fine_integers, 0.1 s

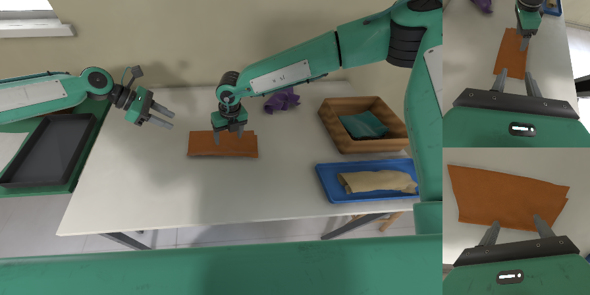R 559 -50 57, -1 0 -100, 30 -95 -1, 76. L 565 142 151, 1 -75 -66, -100 -1 0, 40. Head -3 53. Camera 130 -3 573, 60 -3 -80, -5 -100 0
55911,-4989,5746,-31003,-4797,130,7642,56511,14216,15065,17267,-17129,7840,4047,-496,9227

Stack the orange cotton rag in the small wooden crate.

56662,-3825,5361,-31307,-2077,141,7942,57150,15072,16165,16608,-16488,8561,4047,-488,9227
